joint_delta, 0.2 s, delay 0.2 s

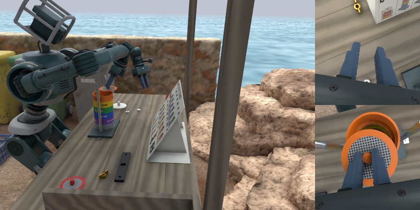R joints 112 16 -95 89 -41 101 -105, 339 -15 262, -49 -1 -87, -1 100 0, 14. L joints 106 54 -97 106 -86 70 18, 511 194 197, 33 -25 -91, -57 -82 2, 24. Torso joints 301. Base. Camera 645 -1167 613, -4 93 -37, 100 5 2

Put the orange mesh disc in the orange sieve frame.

R505502506569514450549486 L420543482371455415429500 B500500500
